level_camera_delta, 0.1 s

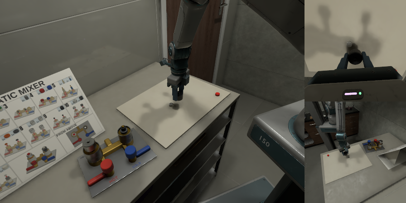R 81 503 666, -1 100 1, 62 0 78, 41. Base. Camera 571, -5 62 78, 100 8 0

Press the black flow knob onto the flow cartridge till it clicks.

R460482464500500500460 B500500500
